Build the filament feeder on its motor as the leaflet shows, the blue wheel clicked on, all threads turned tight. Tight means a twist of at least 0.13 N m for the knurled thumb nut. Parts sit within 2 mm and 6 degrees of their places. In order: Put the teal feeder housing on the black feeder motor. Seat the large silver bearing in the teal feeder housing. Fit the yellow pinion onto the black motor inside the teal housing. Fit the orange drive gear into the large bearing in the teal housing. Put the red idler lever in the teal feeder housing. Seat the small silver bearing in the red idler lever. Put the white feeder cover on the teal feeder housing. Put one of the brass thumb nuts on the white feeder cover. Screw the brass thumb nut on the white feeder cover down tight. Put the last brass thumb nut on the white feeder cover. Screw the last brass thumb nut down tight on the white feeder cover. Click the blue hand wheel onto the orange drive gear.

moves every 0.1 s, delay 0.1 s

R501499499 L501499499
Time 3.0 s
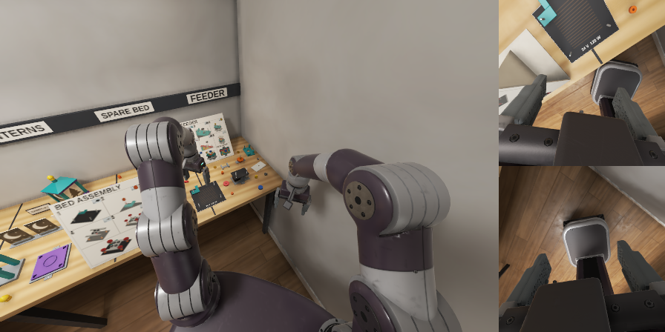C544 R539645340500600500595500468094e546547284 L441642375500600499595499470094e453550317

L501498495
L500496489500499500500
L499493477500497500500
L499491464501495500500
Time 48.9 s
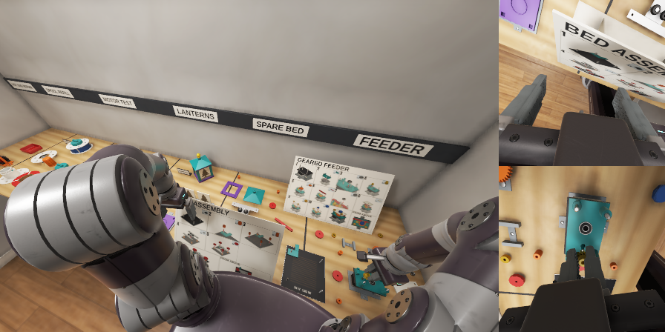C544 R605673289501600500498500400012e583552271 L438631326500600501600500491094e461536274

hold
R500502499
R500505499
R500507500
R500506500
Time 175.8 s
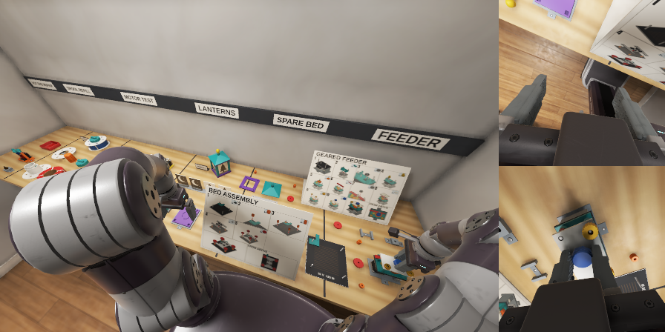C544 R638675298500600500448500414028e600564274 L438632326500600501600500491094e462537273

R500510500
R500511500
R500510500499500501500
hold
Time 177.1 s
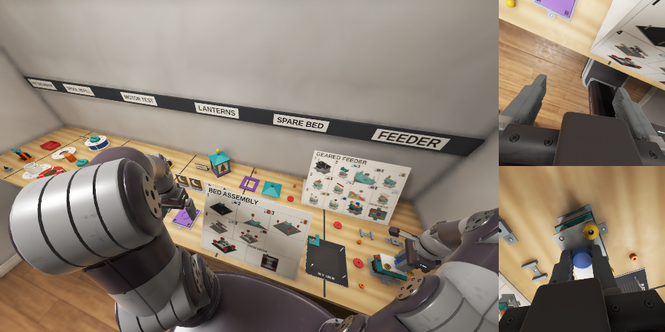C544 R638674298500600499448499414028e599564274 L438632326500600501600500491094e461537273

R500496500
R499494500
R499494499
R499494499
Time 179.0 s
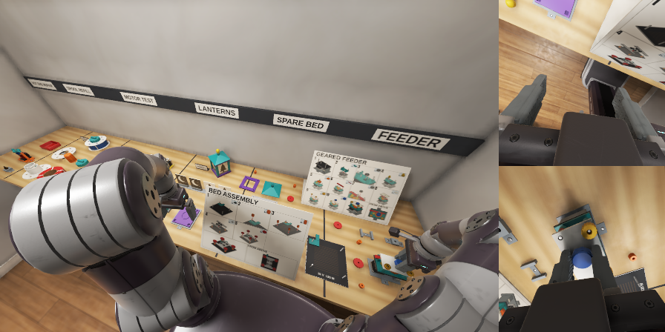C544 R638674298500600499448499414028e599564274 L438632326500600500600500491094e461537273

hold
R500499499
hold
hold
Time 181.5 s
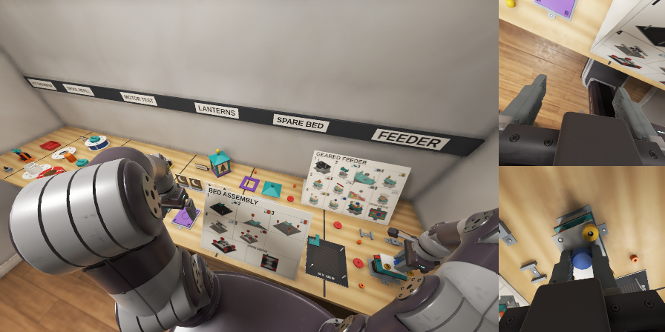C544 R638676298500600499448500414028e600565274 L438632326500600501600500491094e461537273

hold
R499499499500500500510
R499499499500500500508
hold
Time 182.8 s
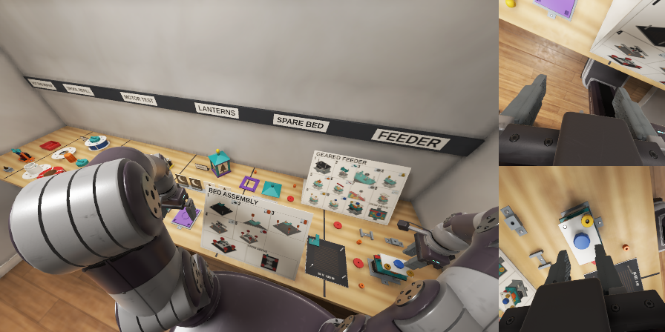C544 R638658298501600500448500414036e592555270 L438632326500600500600500491094e461537273

R499482500
R499492500
hold
hold
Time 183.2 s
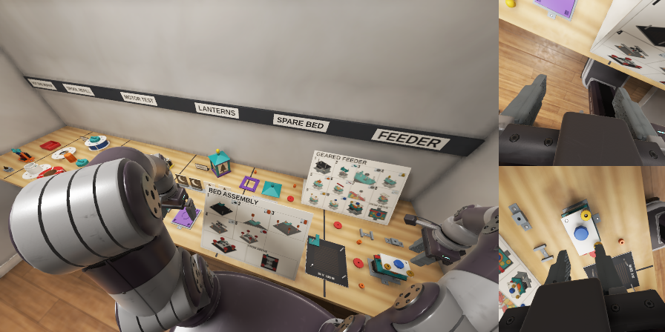C544 R638653298500600500448500414036e591553269 L438632326500600500600500491094e461537273

hold
hold
hold
hold
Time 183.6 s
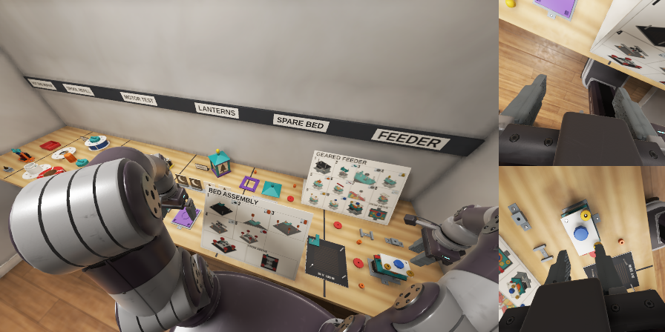C544 R638653298500600499448500414036e591553269 L438632326500600500600500491094e461537273

hold
hold
hold
hold
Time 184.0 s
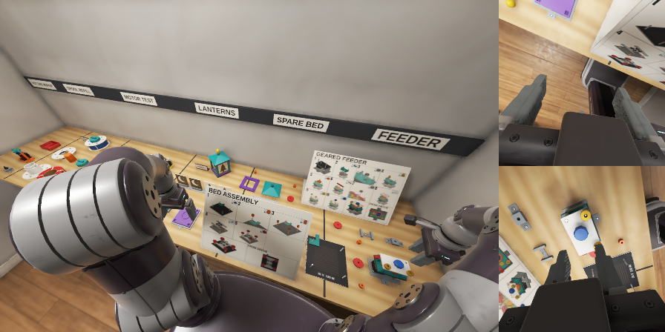C544 R638653298500600499448500414036e591553269 L438632326500600500600500491094e461537273

done
